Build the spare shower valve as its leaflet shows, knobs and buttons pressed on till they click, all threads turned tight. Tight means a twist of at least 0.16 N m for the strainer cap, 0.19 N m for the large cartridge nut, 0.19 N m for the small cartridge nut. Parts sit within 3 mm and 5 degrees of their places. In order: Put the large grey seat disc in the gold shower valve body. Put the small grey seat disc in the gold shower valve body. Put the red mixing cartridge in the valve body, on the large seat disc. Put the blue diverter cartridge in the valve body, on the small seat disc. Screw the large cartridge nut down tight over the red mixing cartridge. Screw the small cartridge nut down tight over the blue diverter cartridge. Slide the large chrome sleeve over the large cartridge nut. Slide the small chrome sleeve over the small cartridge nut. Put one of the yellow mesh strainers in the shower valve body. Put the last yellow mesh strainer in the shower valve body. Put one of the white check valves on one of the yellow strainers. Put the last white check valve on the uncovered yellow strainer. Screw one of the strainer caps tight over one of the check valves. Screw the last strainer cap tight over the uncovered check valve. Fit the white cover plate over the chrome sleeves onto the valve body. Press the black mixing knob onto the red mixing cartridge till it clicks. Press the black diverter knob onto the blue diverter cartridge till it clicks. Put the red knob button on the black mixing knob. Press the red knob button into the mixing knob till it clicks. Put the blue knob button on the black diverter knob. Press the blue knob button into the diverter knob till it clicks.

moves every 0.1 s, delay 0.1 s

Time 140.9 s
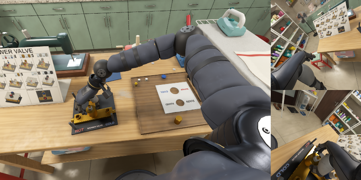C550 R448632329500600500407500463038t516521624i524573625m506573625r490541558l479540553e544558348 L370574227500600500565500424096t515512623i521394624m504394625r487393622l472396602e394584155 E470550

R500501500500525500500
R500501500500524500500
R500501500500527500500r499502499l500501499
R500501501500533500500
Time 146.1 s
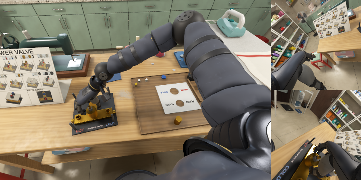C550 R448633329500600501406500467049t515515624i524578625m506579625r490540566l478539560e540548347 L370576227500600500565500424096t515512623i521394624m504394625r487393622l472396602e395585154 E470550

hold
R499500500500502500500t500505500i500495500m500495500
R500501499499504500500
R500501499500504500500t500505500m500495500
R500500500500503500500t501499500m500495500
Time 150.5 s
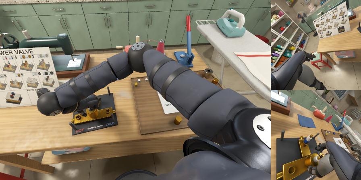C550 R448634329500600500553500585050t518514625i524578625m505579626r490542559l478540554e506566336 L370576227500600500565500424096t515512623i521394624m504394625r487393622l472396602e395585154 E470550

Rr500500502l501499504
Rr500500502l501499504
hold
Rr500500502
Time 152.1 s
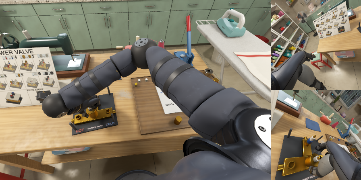C550 R448633329500600500531500595049t515515625i524578625m506579626r490540566l478539560e509562339 L370575227500600500565500424096t515512623i521394624m504394625r487393622l472396602e395585154 E470550

R500499500500482500500
R500500500500492500500
R500500500
hold
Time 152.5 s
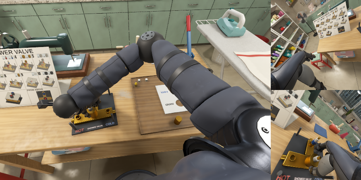C550 R448633329501600500505499600049t515515625i524578625m506579626r490540566l478539560e513559341 L370575227500600500565500424096t515512623i521394624m504394625r487393622l472396602e394585154 E470550

hold
R500501500500502500500t500505500i500495500m500495500
R500501500500503500500
R500501500500503500500t500505500i500495500m500495500
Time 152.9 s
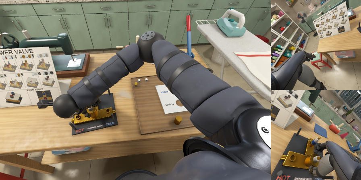C550 R448633329501600500505499600049t515515625i524578625m506578626r490540566l478539560e513559341 L370575227500600500565500424096t515512623i521394624m504394625r487393622l472396602e394585154 E470550

R500500501500503500500t500499500i500495500m500495500
R500500501500505500500i500498500m500499500
R500500500500508500500t501511498i499497499m500496498r500500499l500501499
R500500499500515500500t502523495i499494498m500492497r500500497l501500497
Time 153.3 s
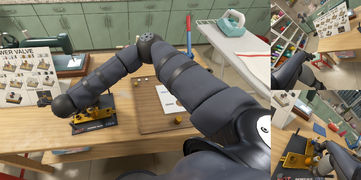C550 R448633330501600500512500599042t515515625i524572625m506573626r490540566l478539560e512560340 L370575227500600500565500424096t515512623i521394624m504394625r487393622l472396602e394585154 E470550

R501500500500522500500t502525494i499491498m500490496l501501497e489507494
R501500500500522500500t502520496i499492499m500491497r500500497
R501500500500517500500t505522495i499491498m500489496r500500497l501501497
R501500501500515500500t507524494i498490498m500488496
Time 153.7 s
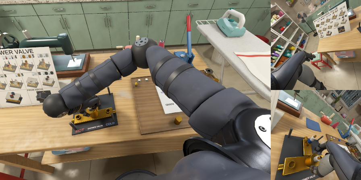C550 R448633329501600500538500593038t511519624i524571625m506573625r490540563l479540557e508563338 L370575227500600500565500424096t515512623i521394624m504394625r487393622l472396602e395585154 E470550

R500500501500513500500t509525494i498489497m499487496r500500497l500500498
R500500500500508500500r500501497l500500498
Rt511526494l500500498
hold
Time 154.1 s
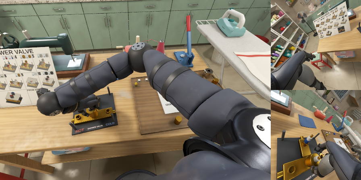C550 R448633329501600500553500585037t510520624i525571625m506573625r490541559l479540554e506566337 L370575227500600500565500424096t515512623i521394624m504394625r487393622l472396602e395585154 E470550

R501500500500501500500t512526494r500501498l500501498
Rt509520496i498492499m500491498l500501499
Rt503507499i499497499m500497499r499500500
Rt500499500i500501500m500501500r500499501l500499501
Rt500498500i500502500m500502500
R500500500t500497500i500503500m500503500
Rt500497500i500504500m500504500
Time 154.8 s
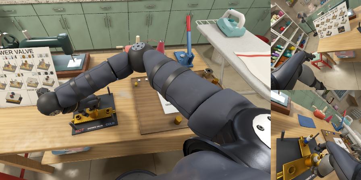C550 R448633329500600500553500585042t510517624i525573625m506575625r490541558l478540552e506566337 L370575227500600500565500424096t515512623i521394624m504394625r487393622l472396602e394585154 E470550

Rt503497500i499504500r500500503l501500502
Rt504499500i499503500r500499504l500501504
Rt504500500l500499505
Rr500499503
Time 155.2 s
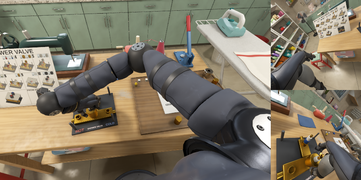C550 R448633329500600500554500584049t513514624i524578625m506578625r490540561l478540555e506566336 L370575227500600500565500424096t515512623i521394624m504394625r487393622l472396602e394585154 E470550

Rl501499503
Rt501500500r500500502
Ri500501500r500500502
Rm500501500l500500501
Rr500500502
Rr500501501
hold
R500498500
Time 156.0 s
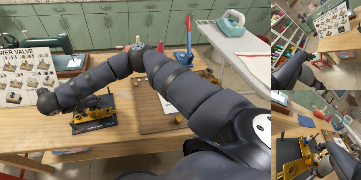C550 R448633329500600500554500584050t515514624i524579625m506579625r491540566l479539560e506566336 L370575227500600500565500424096t515512623i521394624m504394625r487393622l472396602e394585154 E470550

R500488500e499483501
R500477500e498471501
R501469500500498500500e501469501
R505468502500497500500e507465503
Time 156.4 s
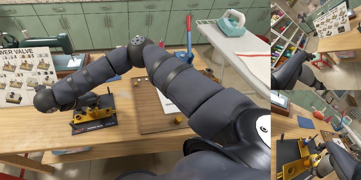C550 R448628329500600500554500584050t515514624i524579625m506579625r491540566l479539560e505559337 L370575227500600500565500424096t515512623i521394624m504394625r487393622l472396602e394585154 E470550

R522476508e522471510
R539487513500499500500e536481516
R549498516e543480516
R551503517e543484513
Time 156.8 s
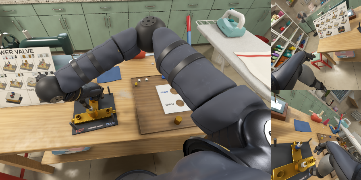C550 R457618332500600500551500586050t515514624i524579625m506579625r491540566l479539560e514548341 L370576227500600500565500424096t515512623i521394624m504394625r487393622l472396602e395585154 E470550

R551505516e547491512
R550506516
R550506517
R550506517
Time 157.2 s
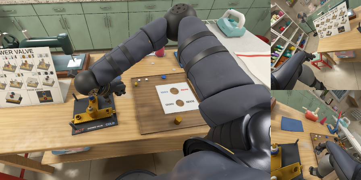C550 R476620339500600500551500586050t515514624i524579625m506579625r491540566l479539560e535543346 L370575227500600500565500424096t515512623i521394624m504394625r487393622l472396602e395585154 E470550

R551506516e553499500
R551506516e556504496
R550506516500498500500
R550506517500496500500
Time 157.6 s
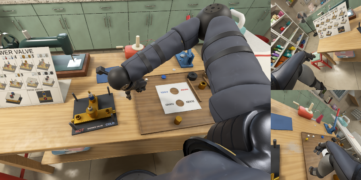C550 R501623347500600500551500586050t515514624i524579625m506579625r491540566l479539560e559544346 L370575227500600500565500424096t515512623i521394624m504394625r487393622l472396602e394585154 E470550

R550506517500492500500
R550506515500488499500e573518469
R550506515500484500500e574524457
R551506516500482500500e572523446
